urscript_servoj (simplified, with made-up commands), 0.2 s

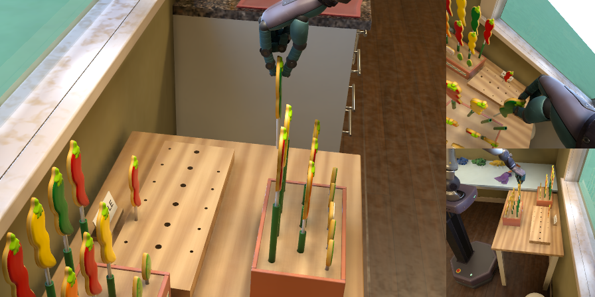R joints -48 15 -14 109 -28 25 48, 476 264 395, 0 0 -100, 98 19 0, 0, tips 16 37 125, 16 57 126, 7 44 67, -10 41 59, -21 40 54. Torso joints 821. Base. Camera 250 1181 863, 28 -78 -56, -94 -34 2
servoj([-0.8454, 0.2617, -0.2395, 1.8972, -0.4867, 0.4425, 0.8302])
rq_move(255)
set_thumb([0.016, 0.037, 0.125])
set_index([0.016, 0.057, 0.126])
set_middle([0.007, 0.044, 0.067])
set_ring([-0.010, 0.041, 0.059])
set_little([-0.021, 0.040, 0.054])
set_torso([0.821])
set_base([0.000, 0.000, 0.0000])

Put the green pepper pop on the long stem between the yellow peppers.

servoj([-0.8705, 0.2541, -0.2577, 1.9242, -0.5203, 0.4234, 0.8718])
set_thumb([0.017, 0.045, 0.123])
set_index([0.017, 0.049, 0.124])
